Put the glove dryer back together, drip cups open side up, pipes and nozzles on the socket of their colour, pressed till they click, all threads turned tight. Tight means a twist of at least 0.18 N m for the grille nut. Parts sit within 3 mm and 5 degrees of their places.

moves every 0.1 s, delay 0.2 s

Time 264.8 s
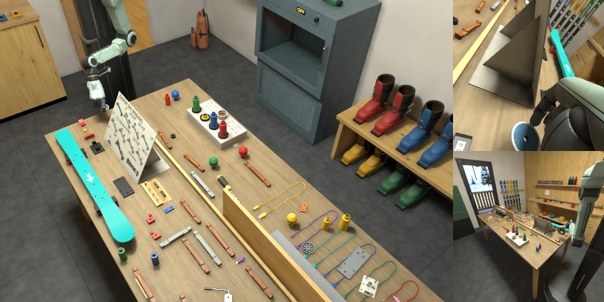C545 R320841681500600498531499405026t522525629i523586631m509554575r486552568e342793786

R519449498500491499500
R523451498501491500500
R529455495501492500500
R535461493500492499500
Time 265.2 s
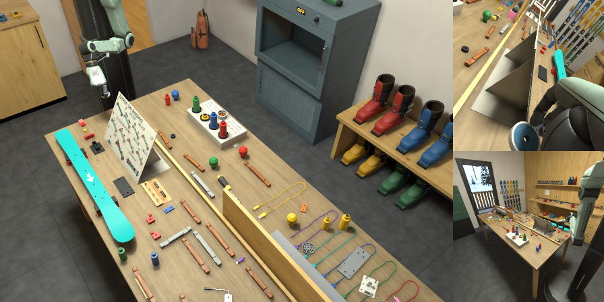C545 R328818681499600498543499410026t522525629i523586631m509554575r486552568e337795780

R541469491500493499500
R546476489501494499500
R548485488501495499500
R549493487500496499500
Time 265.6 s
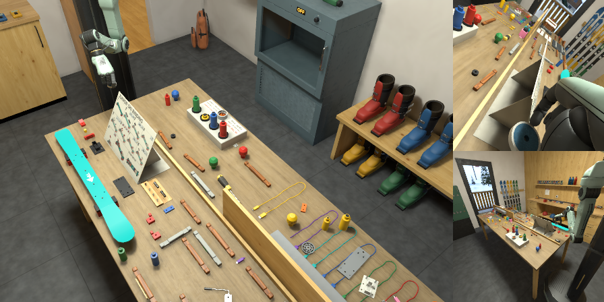C545 R344802678499600498552499415026t522525629i523586631m509554575r486552568e332796768

R550498488500496499500
R553502490500497499500
R555505490499497498500
R554508491499497498500
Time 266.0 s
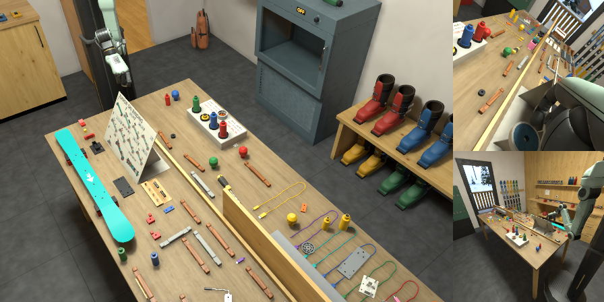C545 R366799672499600499557500418026t522525629i523586631m509554575r486552568e333796759

R554510493499497499500
R554512494499497499500
R554514495
R553516496500498499500
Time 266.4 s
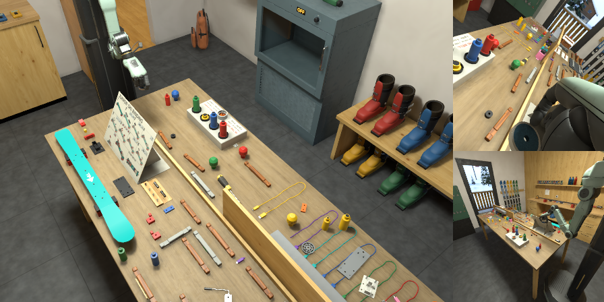C545 R390803669499600499561499421026t522525629i523586631m509554575r486552568e338796752

R553517497499497499500
R553518498499497499500
R553518499
R553518499499498499500
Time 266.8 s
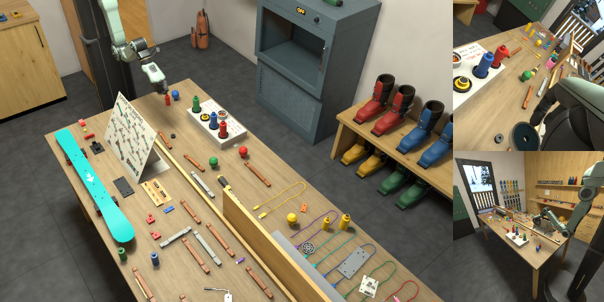C545 R413810667499600498563499423026t522525629i523586631m509554575r486552568e346794747

R552518499499497499500
R552519500500496499500
R553519501500496499500
R553518502499497499500
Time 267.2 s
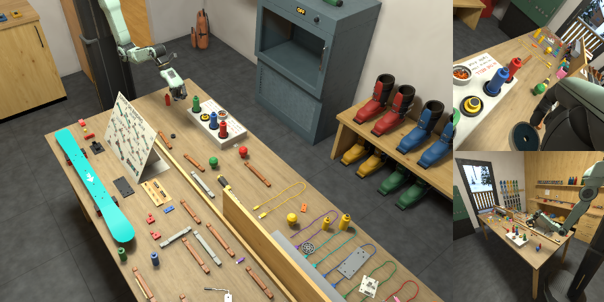C545 R436818666499600498566499425026t522525629i523586631m509554575r486552568e357791741

R552518504499497498500
R552518505499496498500
R552518506499495499500
R552519507499495499500
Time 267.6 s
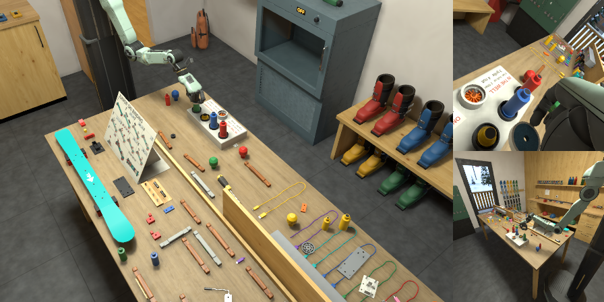C545 R462827667500600498571499429026t522525629i523586631m509554575r486552568e370785737

R548519507500496499500
R543518507500496499500
R535519506499496499500
R521522503
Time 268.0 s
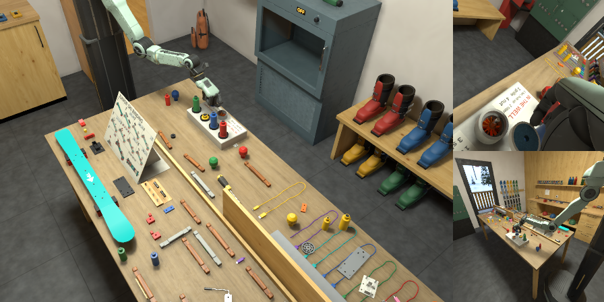C545 R484835670500600498575499434026t522525629i523586631m509554575r486552568e384776732

R510519502
R503510501
hold
R499501500500499499500
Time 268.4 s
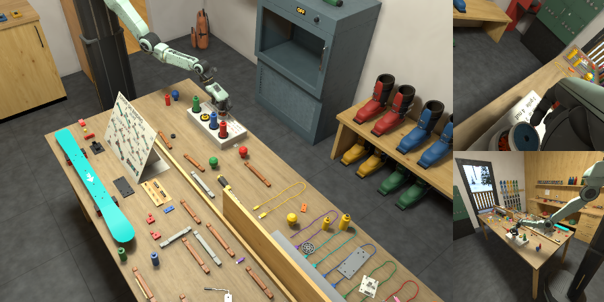C545 R490842671500600498576499436026t522525629i523586631m509554575r486552568e390771731

hold
R500501500500500500500
hold
hold
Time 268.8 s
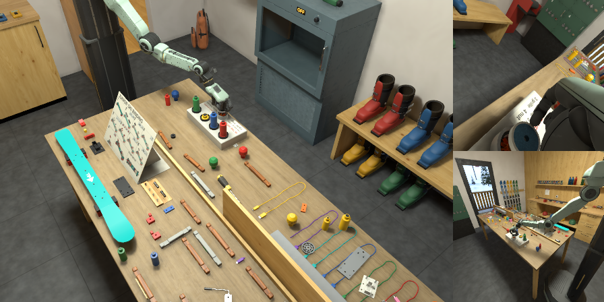C545 R490843671501600497577498436026t522525629i523586631m509554575r486552568e390772731

R500500500
R501501500499500499500
R501505499
R500509500
R500509500
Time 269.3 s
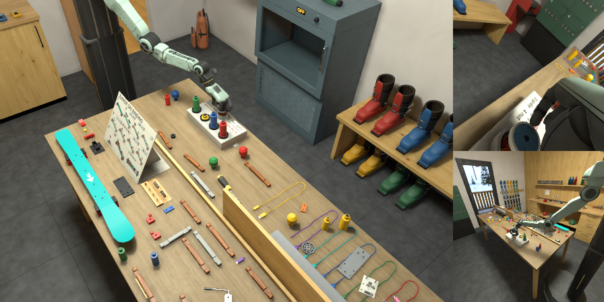C545 R490843671501600497577497436026t522525629i523586631m509554575r486552568e390771731

R500510500
R500510500
R500510500
R500511500
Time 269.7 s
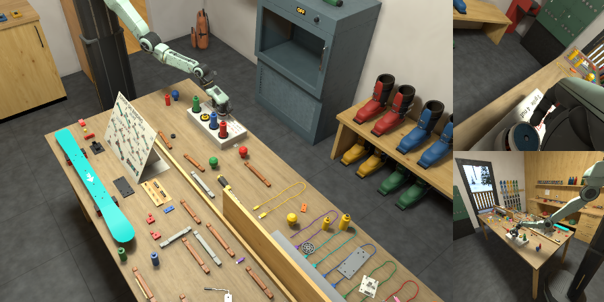C545 R490847671502600497577497436026t522525629i523586631m509554575r486552568e391770730

hold
hold
R500503500
R500496500
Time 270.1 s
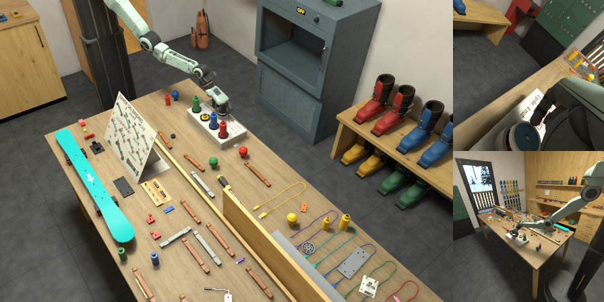C545 R490847671502600496577496436026t522525628i523586630m509554575r486552568e391770730

R500490500
R500485500
R500488500
R500495500
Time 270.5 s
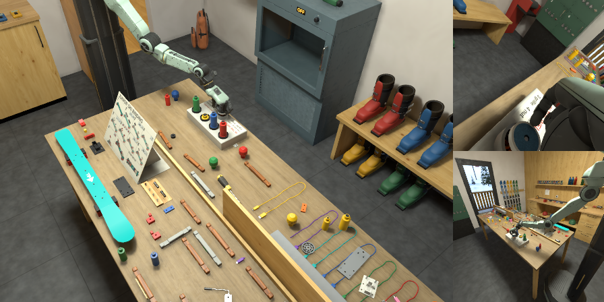C545 R490845671501600497577497436026t522525629i523586631m509554575r486552568e390772731

hold
hold
hold
hold
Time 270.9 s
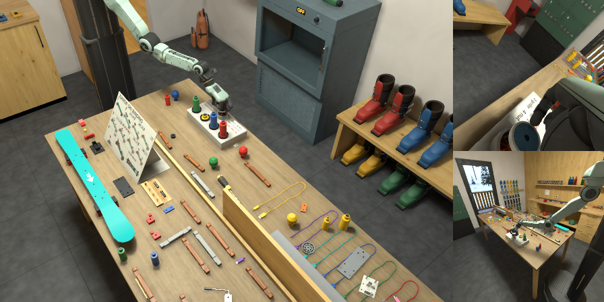C545 R490842671501600497577497436026t522525629i523586631m509554575r486552568e390772731

hold
hold
R499501500500500499500
R499502500
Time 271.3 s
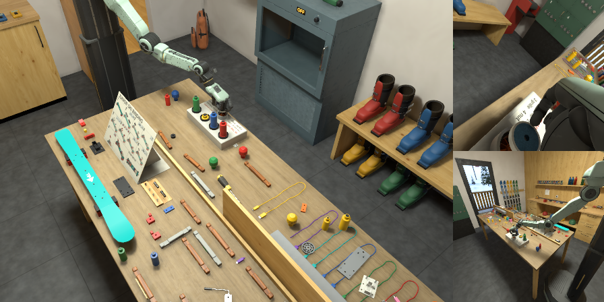C545 R490842671501600497577497436026t522525629i523586631m509554575r486552568e390772731

R499505500500500499500
R499508500
R499511500
R500510500
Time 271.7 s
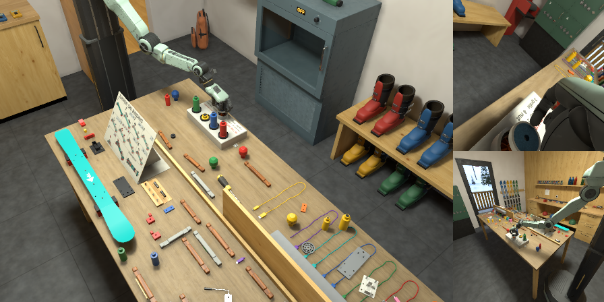C545 R490844671503600497577496436026t522525629i523586631m509554575r486552568e389772731

R500510500
R500510500
hold
hold
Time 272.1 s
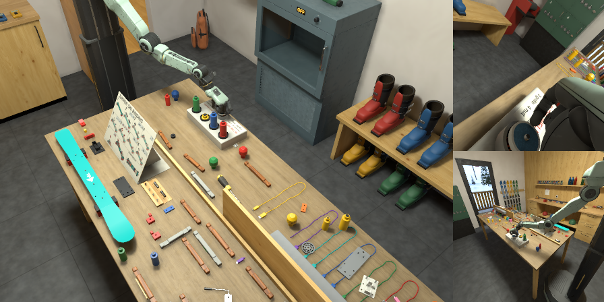C545 R490849671503600497577496436026t522525629i523586631m509554575r486552568e390771730

R500500500
hold
Rt500506498i501491497
Rt500502499i500497499
Rt500499500i500501500
hold
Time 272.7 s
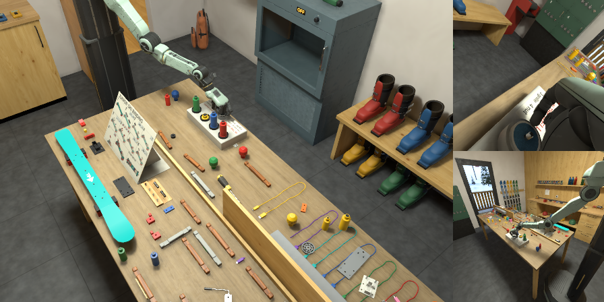C545 R490850671503600497577496436026t522525629i523586631m509554575r486552568e390771730

Rt500498500i500501500
Rt500497501i500504500m500499504r500498503
Rt499497502i499504501m500498508r501497507
Rm499499510r501497508
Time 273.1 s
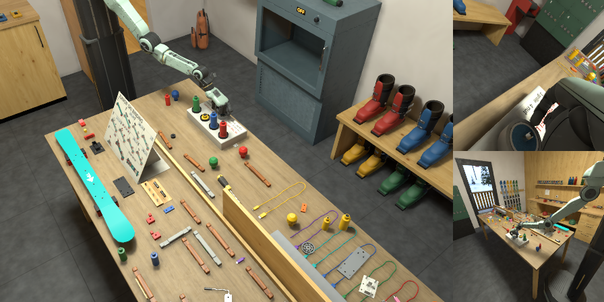C545 R490850671503600497577496436027t522524629i523587631m509554575r486552568e390771730

R500499500t500499501m499499508r500499507
R500498500m500500505
R500497500m500500503r500500503
R500494500
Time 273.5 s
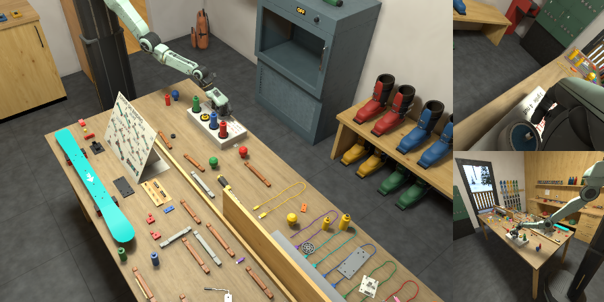C545 R490849671503600497577496436031t521522631i522591632m508552586r486549577e390771730

R499490500m500501502
R500478500r500500501
R500469500m500500501
R500478500
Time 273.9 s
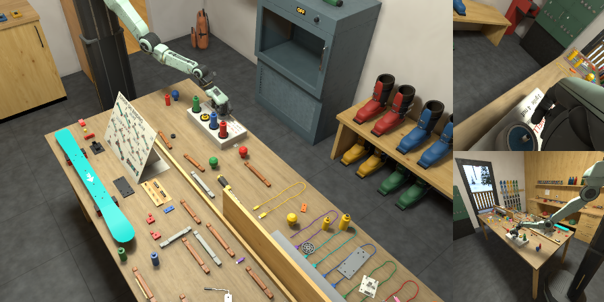C545 R490846671503600497577496436031t522521631i522591632m508552589r487549579e389773731

R499493500
R500500500
hold
hold
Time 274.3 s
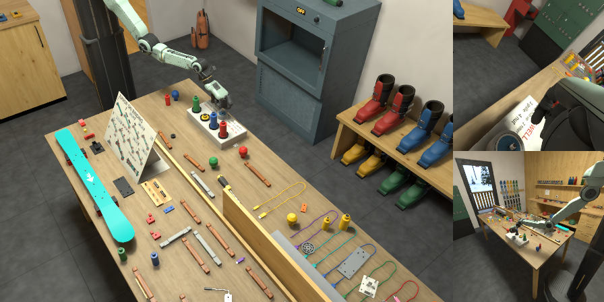C545 R490838671503600496577495436031t522521631i522591632m508552590r486549580e388773732

hold
R499491503500499500500
R497483509500498500500t499498503i499502503
R491487524500495500500t497495509i498505509
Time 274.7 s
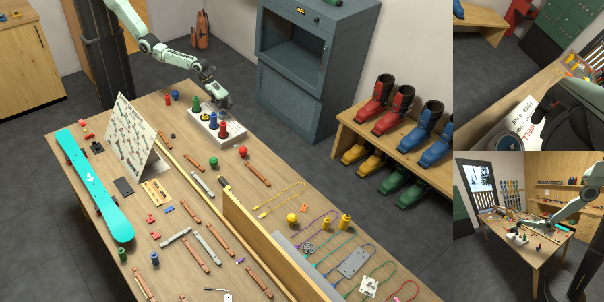C545 R490838671503600497577496436031t522521631i522591632m508552590r486549580e387774732

R486494539501491500500i498504509
R483497547501489500500t497497506i499503506
R482497549501488501500
R482498549501488501500t501500501
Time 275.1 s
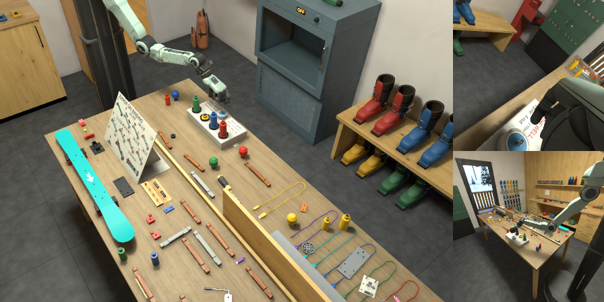C545 R485832684504600497583495444039t519517639i520596641m508552590r486549580e378782740

R483498549501488501500t501499501
R483498550501488501500
R483498550501488501500t500499500
R482498549501488501500
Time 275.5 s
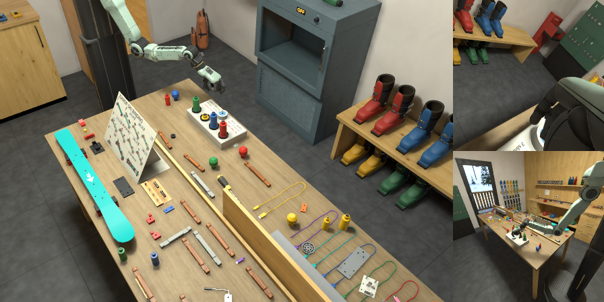C545 R478831705503600498591496460040t519516641i519597642m508552590r486549580e367789750

R480497548501488501500
R479497547501488501500
R478498547501488501500
R476498546501488501500
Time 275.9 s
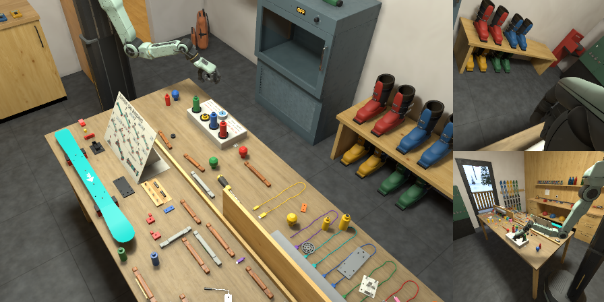C545 R469830727503600498597497477040t519515641i519597642m508552590r486549580e356793757

R474497545501488501500
R472497544501488501500
R470497543501488500500
R468498542501488501500
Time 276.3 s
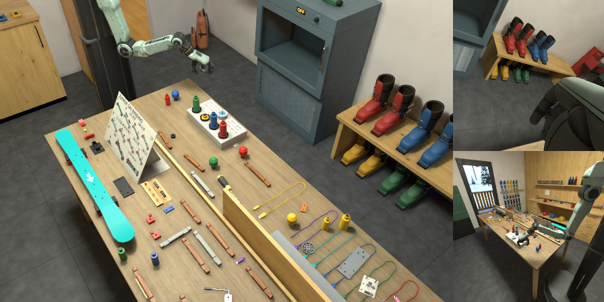C545 R458828747502600499600497495040t519515641i519597642m508552590r486549580e344796762

R467498540501488501500
R466498539501487501500
R465498538501487501500
R463497536501488501500
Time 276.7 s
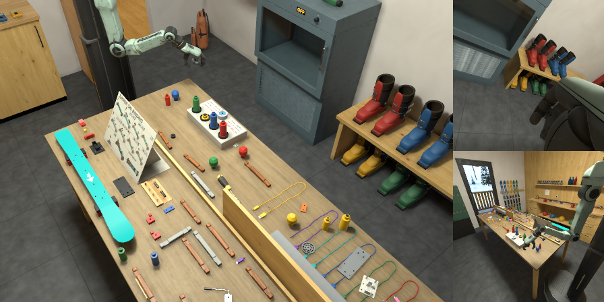C545 R444827765502600499599498513040t519515641i519597642m508552590r486549580e330796764

R461497535501488501500
R460498534501488501500
R460498533501488501500
R460498532501488501500
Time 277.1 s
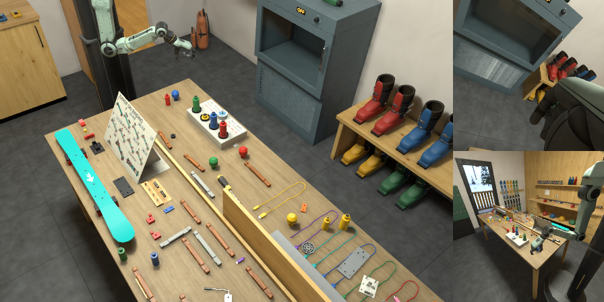C545 R425825783502600499594498533040t519515641i519597642m508552590r486549580e316795763

R460497532501489501500
R459497533501489501500
R460498532500488501500
R461498531500488502500
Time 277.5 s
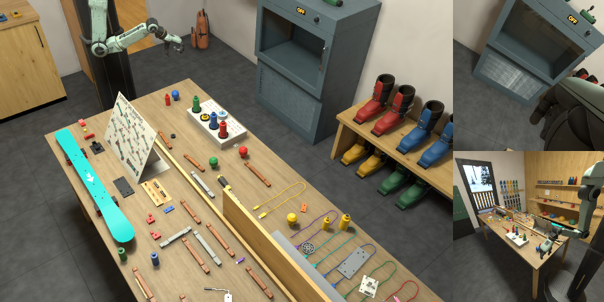C545 R410824796502600500588499547040t519515641i519597642m508552590r486549580e304792756

R463499530501489502500
R472504522501492501500
R482508514501495501500
R492506507
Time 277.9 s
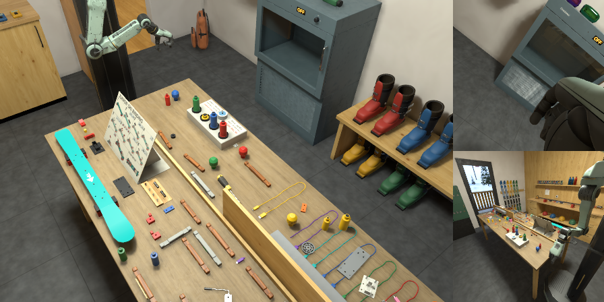C545 R393823809500600499579500561040t519515641i519597642m508552590r486549580e300789745

hold
R500500501
hold
hold
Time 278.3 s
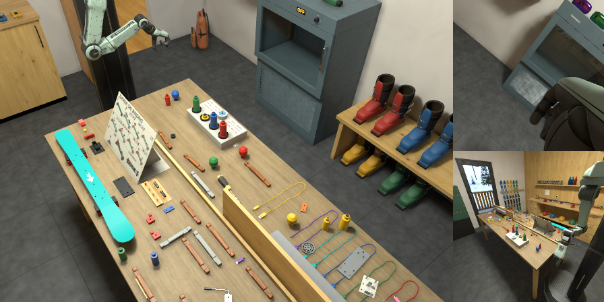C545 R390825812500600500577500563040t519515641i519597642m508552590r486549580e300789744

B499500497
B496500491
B493500484
B491500478
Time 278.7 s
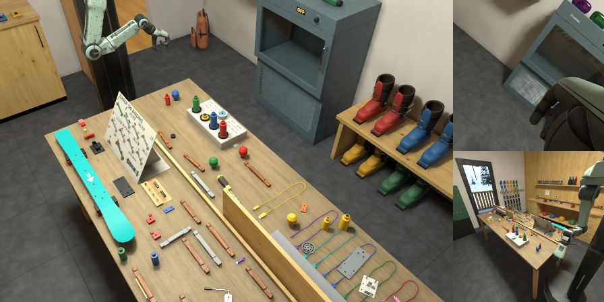C545 R390825811500600500578500562040t519515641i519597642m508552590r486549580e299789744

B489500473
B487500467
R500500499 B484501461
B482501456
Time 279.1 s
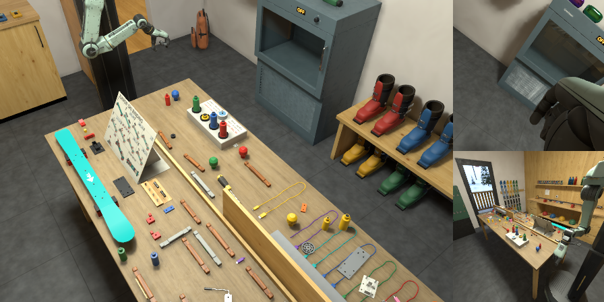C545 R389825809500600500583500556040t519515641i519597642m508552590r486549580e293789750

B480501453
B479501449
B477501444
B476501441
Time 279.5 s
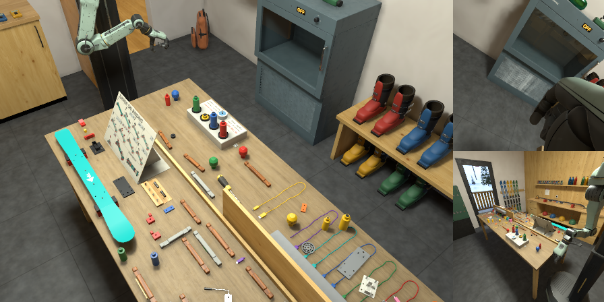C545 R388825806500600500590500543040t519515641i519597642m508552590r486549580e284789761

B474502438
B473502436
B473502436
B473502435
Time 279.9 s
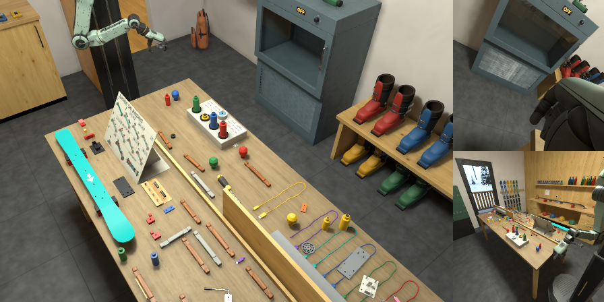C545 R385825801500600500597500524040t519515641i519597642m508552590r486549580e275789778

B472502433
B472502434
B473502434
B473502435
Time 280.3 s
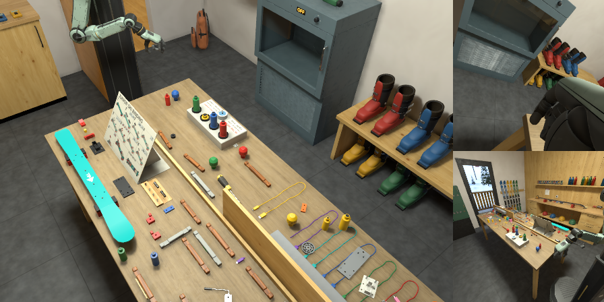C545 R381825798500600500600500504040t519515641i519597642m508552590r486549580e268789798

B474502438
B475502440
B476502443
B477502447
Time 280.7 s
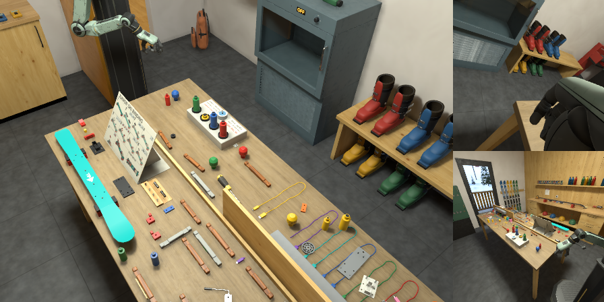C545 R377825795500600500599500484040t519515641i519597642m508552590r486549580e266789817

B479501451
B481501455
B483501458
B485501462
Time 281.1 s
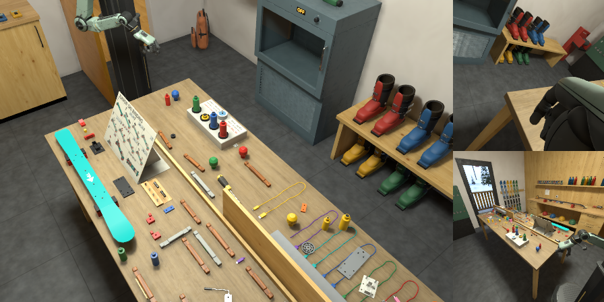C545 R373825794500600500595500468040t519515641i519597642m508552590r486549580e268789833

B487501468
B490501474
B492501480
B494501486
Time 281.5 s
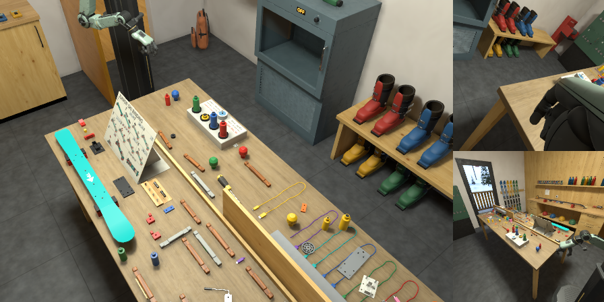C545 R371825793500600500591500459040t519515641i519597642m508552590r486549580e270789843

R500500500 B497501492
hold
hold
hold
